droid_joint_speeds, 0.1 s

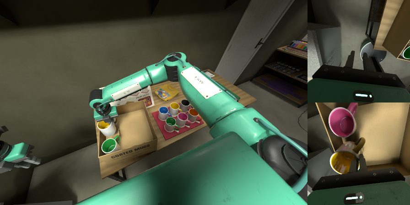R joints 91 6 -106 92 -91 73 89, 520 86 254, 1 1 -100, -5 -100 -1, 6. L joints -48 99 37 129 87 -77 45, 408 405 311, 0 0 -100, 1 -100 0, 26. Torso joints 808. Base. Head -22 48. Camera 129 -26 797, 62 -25 -74, -37 -93 0

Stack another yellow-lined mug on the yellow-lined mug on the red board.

[0.32, 0.13, 0.04, 0.16, 0.29, 0.07, 0.22, 1.00, 0.00, 0.01, 0.00, 0.00, 0.00, 0.00, 0.01, 0.77, 0.000, 0.000, 0.000, 0.00, 0.00, 0.00]
